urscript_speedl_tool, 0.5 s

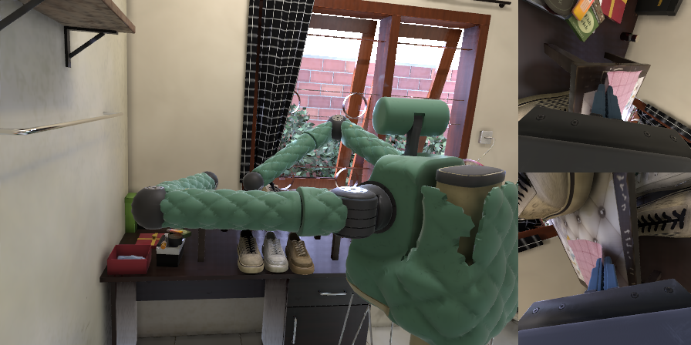R -27 470 1608, -11 70 70, 11 71 -70, 2. L -213 472 1578, -11 70 70, -11 -71 70, 2. Base. Camera 1457, 1 19 98, 100 -6 0

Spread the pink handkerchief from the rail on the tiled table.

speedl(in_tool([0.000, 0.010, -0.007, 0.01, 0.00, 0.00]), a=5) # right
rq_move(214) # right
speedl(in_tool([0.000, -0.012, -0.007, -0.01, 0.00, 0.00]), a=5) # left
rq_move(221) # left
set_base([0.000, 0.000, 0.000])
